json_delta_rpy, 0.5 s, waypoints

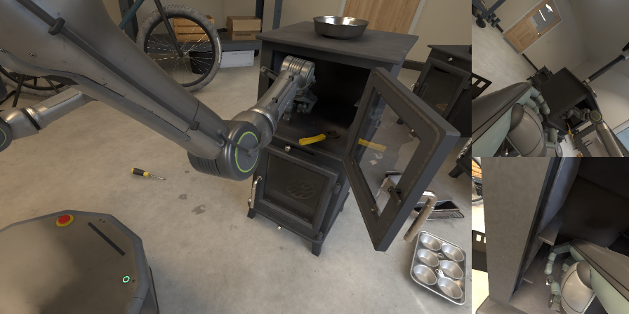R 811 -265 514, 9 21 -97, 100 -2 9, 0, tips 9 42 127, 33 67 130, 8 54 83, -12 49 74, -26 48 67. L 580 72 602, 0 -100 0, -100 0 1, 19, tips 20 -30 128, 20 -82 130, 7 -51 88, -12 -48 78, -26 -47 71. Camera 55 -580 921, 66 46 -59, 59 -81 3

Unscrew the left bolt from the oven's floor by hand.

{"right": {"position": {"x": -0.1, "y": -0.5, "z": -1.0}, "grip": 0.05, "thumb": {"thumb_x": 12.8, "thumb_y": -3.6, "thumb_z": -0.2}, "index": {"index_x": -10.7, "index_y": 2.0, "index_z": -0.9}, "middle": {"middle_x": 0.0, "middle_y": 0.0, "middle_z": 0.1}, "ring": {"ring_x": -0.1, "ring_y": -0.1, "ring_z": -0.8}, "little": {"little_x": 0.3, "little_y": 0.0, "little_z": 0.1}}, "left": {"position": {"x": 0.0, "y": -0.1, "z": 0.1}, "thumb": {"thumb_x": -0.1, "thumb_y": 0.1, "thumb_z": 0.0}, "index": {"index_x": -0.3, "index_y": 0.2, "index_z": -0.2}, "middle": {"middle_x": 0.0, "middle_y": 0.0, "middle_z": -0.2}, "ring": {"ring_x": -0.1, "ring_y": 0.2, "ring_z": -0.7}, "little": {"little_x": 0.2, "little_y": 0.1, "little_z": -0.7}}}
